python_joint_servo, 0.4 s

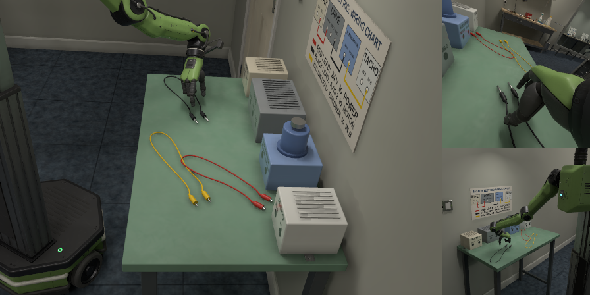R joints 23 30 40 -99 158, 334 -533 54, -1 -26 -97, -99 -10 4, 49, tips 15 3 125, 15 91 125, 6 44 74, -10 40 66. Torso joints 896. Base. Camera -844 -1183 857, 73 33 -60, 47 -88 9
arm.servo_j([0.398, 0.527, 0.705, -1.723, 2.763])
arm.gripper.move(0.049)
arm.move_thumb(0.015, 0.003, 0.125)
arm.move_index(0.015, 0.091, 0.125)
arm.move_middle(0.006, 0.044, 0.074)
arm.move_ring(-0.010, 0.040, 0.066)
torso.move(0.896)
base.move(0.000, 0.000, 0.000)

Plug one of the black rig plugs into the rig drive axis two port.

arm.servo_j([0.385, 0.528, 0.728, -1.734, 2.764])
arm.move_index(0.014, 0.090, 0.125)
arm.move_middle(0.006, 0.044, 0.075)
arm.move_ring(-0.010, 0.040, 0.067)
base.move(0.060, -0.002, -0.081)
